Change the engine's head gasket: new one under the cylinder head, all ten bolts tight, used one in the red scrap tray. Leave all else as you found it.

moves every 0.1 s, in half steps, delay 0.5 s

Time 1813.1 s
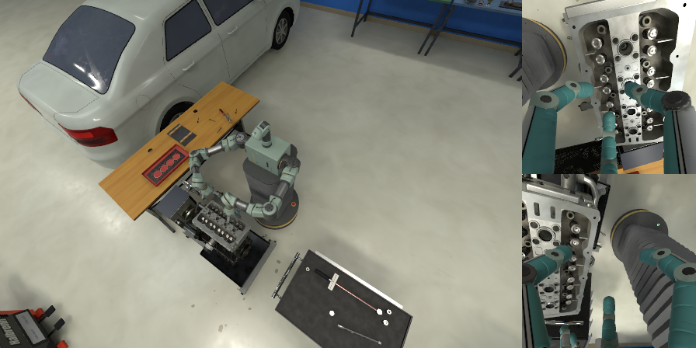C559 R373869426514599506575486564086t500444647i542524647m458524647e347829488 L411873383490598486476484404045t500530647i526485646m474485646e484809368

Rt500512500 B500500501
Rt500506498i489494496m511493496 B500501506
Rt500502500i499500500m501499500 B499503514
Rt500505499i494497498m506496498 B498504522
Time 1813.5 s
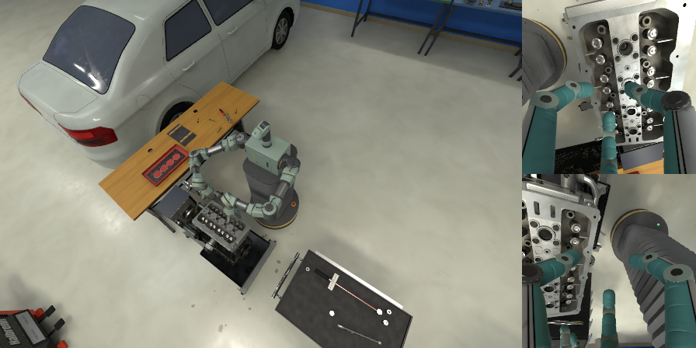C559 R373869426514599506575486564060t500455647i530517647m470517647e347829488 L411873383490598486476484404045t500530647i526485646m474485646e484809368

Rt500515496i486492493m515492493 B497505530
Rt500500501i501500500m499501500 B497507537
Rt500496502i508504503m492505503 B497509545
B496510552
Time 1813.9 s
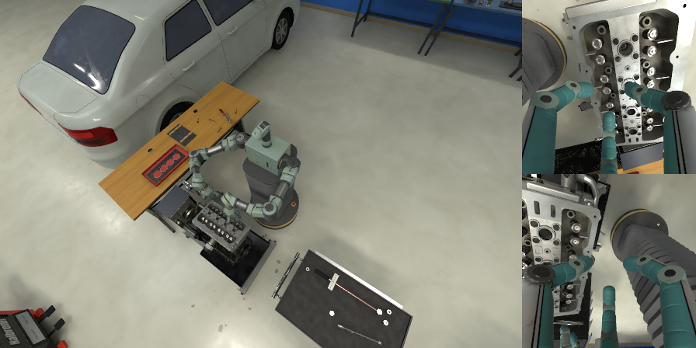C559 R374869426514599506575486565041t500469646i523513646m476514646e347829487 L412873383490598486477484404045t500530647i526485646m474485646e484809368

Rm494503502 B495510559
B494511565
L502496504 B494512570
B494514575
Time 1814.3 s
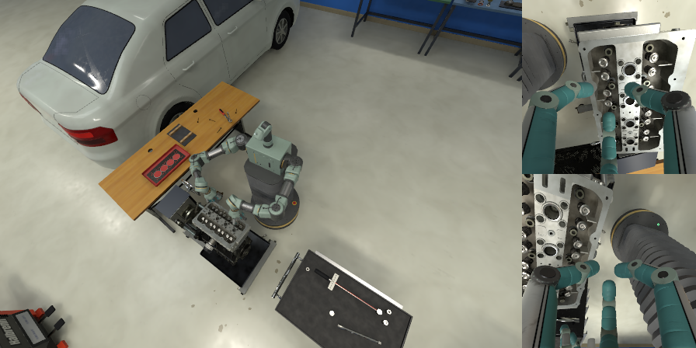C559 R383869415513599507569486571025t500475645i516509643m484509643e352829472 L425873376492598485485484402045t500530647i526485646m474485646e501809368

B493514580
B493515584
B492515587
B492516589
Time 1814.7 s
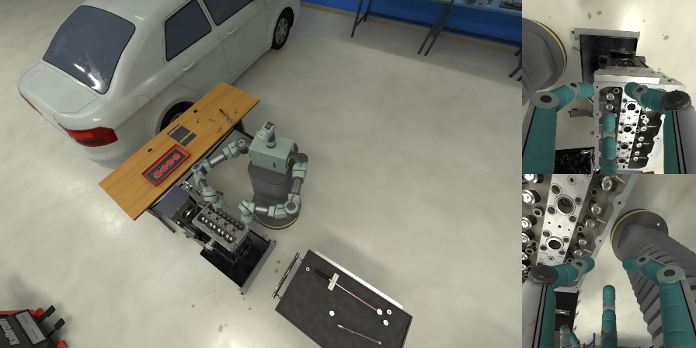C559 R398869401512599509558486580041t500471647i525514647m475514647e358829455 L445873368494599484499484401045t500530647i526485646m474485646e519809371

B492516591
B492516592
B492516592
B492517591
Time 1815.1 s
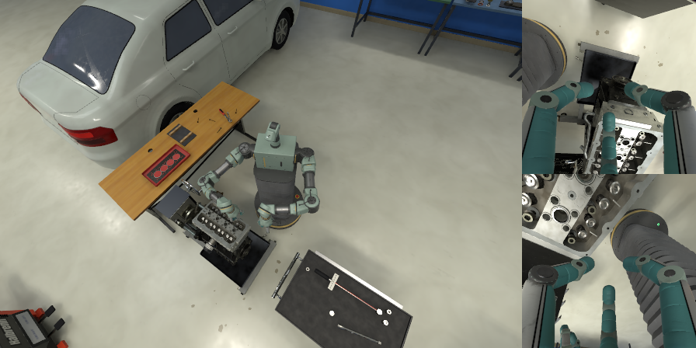C559 R429869381509599512536486592041t500471647i525514647m475514647e380829420 L483873361498598483524484404045t500530647i526485646m474485646e558809384

R500496504 B492516590
B492516588
B492515586
B493515582
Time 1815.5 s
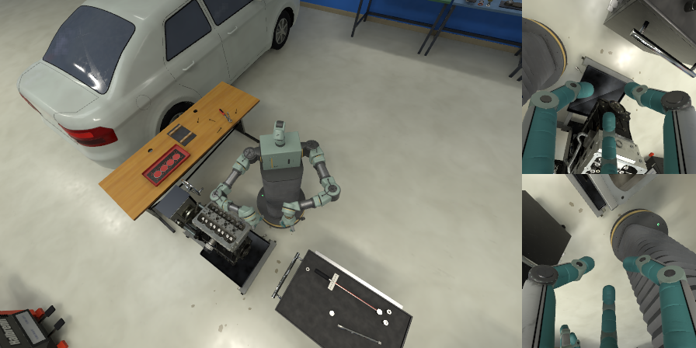C559 R460869371507599514515486598041t500471647i525514647m475514647e400829401 L517873363502598483544484412045t500530647i526485646m474485646e582809399

B493514578
B494513574
B494512569
B495511563
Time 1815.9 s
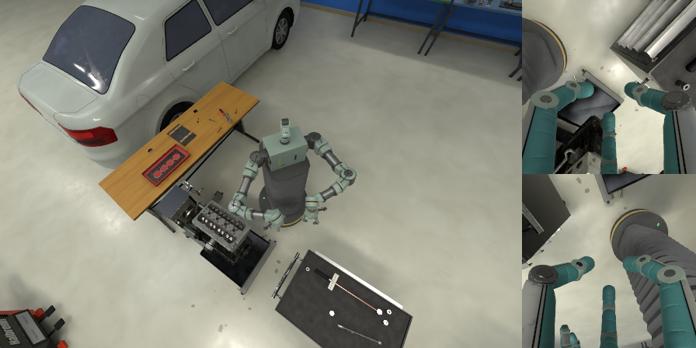C559 R502869368503599515488486598041t500471647i525514647m475514647e440829379 L559873376506599484567484427045t500530647i526485646m474485646e614809432

B495510556
B496509549
B497508542
B498506535
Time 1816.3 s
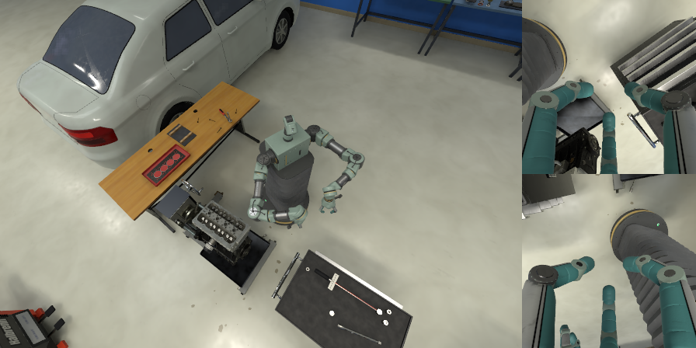C559 R530869373500599515469486594041t500471647i525514647m475514647e463829373 L584873392509598485579484441045t500530647i526485646m474485646e626809453

B498504527
B498503519
B499502511
hold
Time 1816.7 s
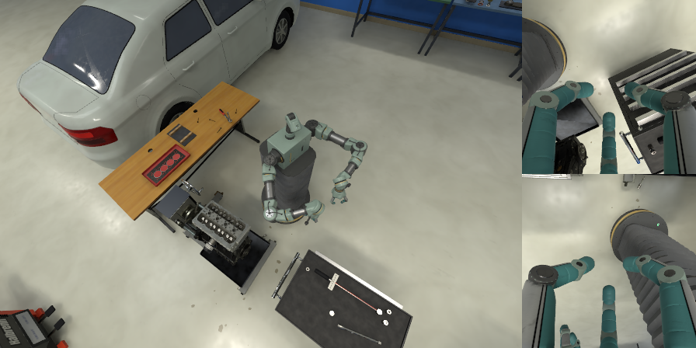C559 R553869381497599515455486588041t500471647i525514647m475514647e486829370 L603873408512598487588484455045t500530647i526485646m474485646e634809475

hold
hold
hold
R500502504500504500500
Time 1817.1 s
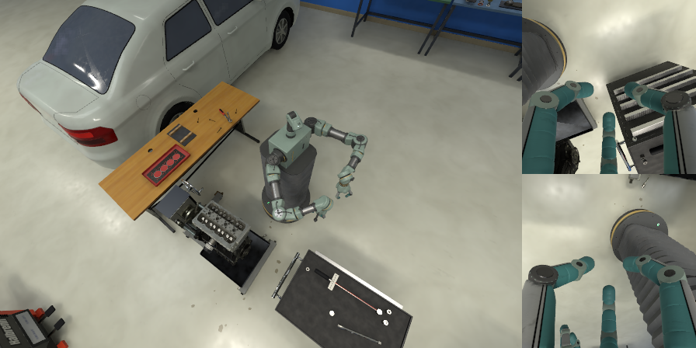C559 R564869387496599514447486584041t500471647i525514647m475514647e499829370 L612873418513598488591484462045t500530647i526485646m474485646e637809488

R502512504502512502500
R504526504504524502500
R508540501504534504500
R510556499506546503500
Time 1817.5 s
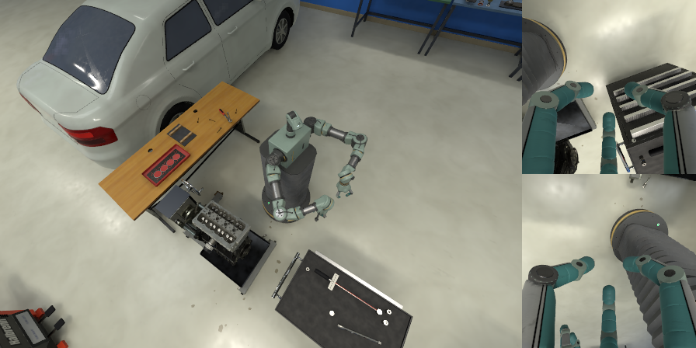C559 R564869387496599515447486584041t500471647i525514647m475514647e499829370 L612873418513598488591484463045t500530647i526485646m474485646e637809488

R510572499509556505500
R510588497509566507500
R510602497509576509500e494572517
R505616493509584511500e490580521
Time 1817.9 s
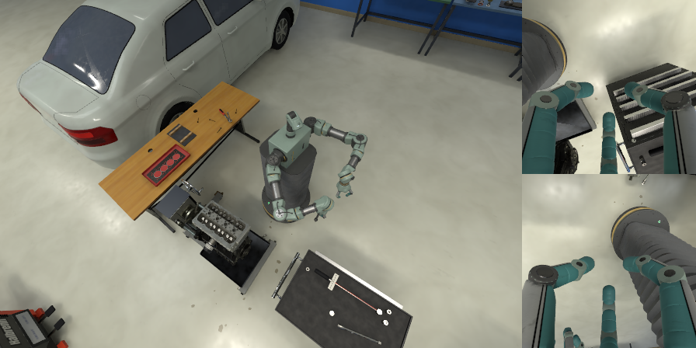C559 R565871387496599516452484586041t500471647i525514647m475514647e499830370 L612873418513598488591484462045t500530647i526485646m474485646e637809488

R501632494509592513500e483588526
R493646493508598515500e477588531
R483660492506604517500e471590535
R469672491504608520500e464592542
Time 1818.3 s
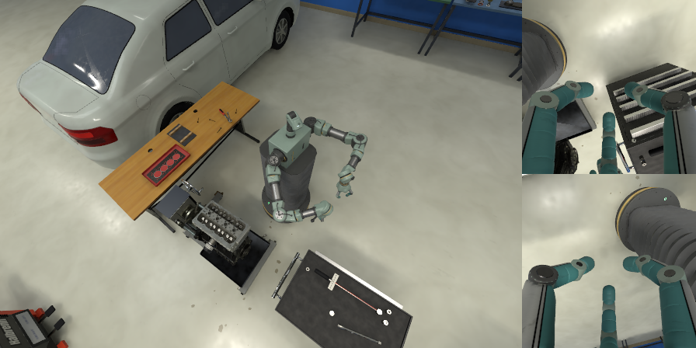C559 R566883386499598521482479596041t500471647i525514647m475514647e498838371 L612873418513598488591484462045t500530647i526485646m474485646e637809488

R455680491500610520500e457590547
R437688495498610520500e451590553
R419690496494608521500e446586558
R400692502492606521500e440582563
